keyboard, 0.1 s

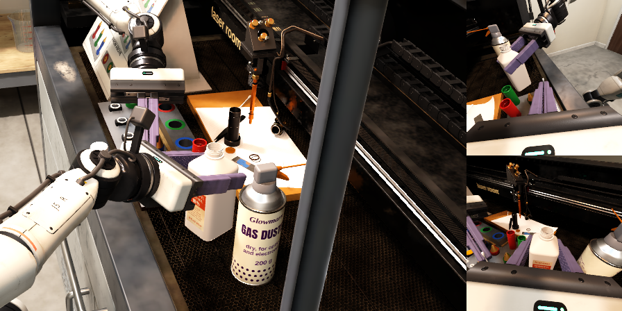R 34 621 855, 66 37 65, 70 0 -71, 60. L -87 652 925, 12 45 -89, -99 0 -13, 1. Base. Camera 726, 5 57 82, 100 -8 0

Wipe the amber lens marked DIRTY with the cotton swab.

R> x12 L> d5 x1
